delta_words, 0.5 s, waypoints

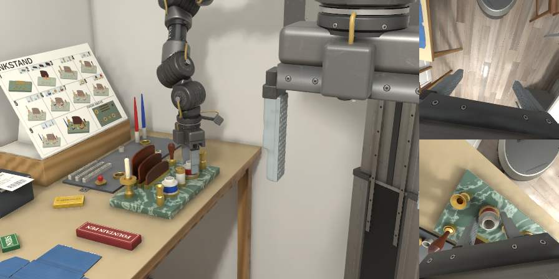R -63 542 1275, 0 100 0, 43 0 -90, 50. L 109 164 358, 0 100 0, 89 1 -45, 110. Base. Camera 1398, 0 34 94, 100 1 0

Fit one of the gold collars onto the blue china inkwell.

R left 13 up 40 away 1 L down 1 B500500500
